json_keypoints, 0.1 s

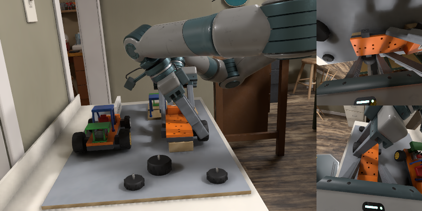R 613 -180 53, 17 69 -71, 97 -22 1, 66. L 575 -104 53, -49 10 -87, -19 -98 0, 52. Camera 813 598 343, -18 -94 -29, -98 21 -7
{"right": {"points": [593.6, -262.3, 137.3, 571.6, -170.0, 52.2, 655.3, -189.2, 53.1]}, "left": {"points": [633.6, -115.9, 156.5, 567.8, -139.5, 52.5, 581.6, -68.5, 52.8]}}

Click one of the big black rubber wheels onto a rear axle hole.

{"right": {"points": [589.1, -259.4, 137.7, 567.5, -169.5, 52.4, 641.7, -183.3, 52.5]}, "left": {"points": [640.3, -116.8, 157.6, 577.4, -136.4, 52.5, 588.9, -74.9, 52.8]}}
